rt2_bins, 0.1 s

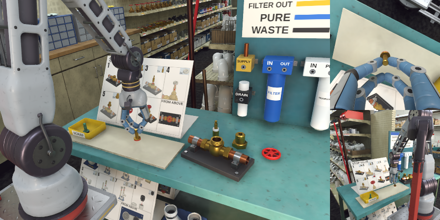R 640 -53 83, 0 0 -100, -43 90 0, 6, tips 18 -10 146, 18 12 146, -18 4 146, -18 -6 145. Camera 21 -535 514, 78 46 -43, 47 -88 -7

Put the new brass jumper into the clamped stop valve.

0 129 120 130 128 128 128 255 128 128 128 128 128 128 128 128 128 128 128 128
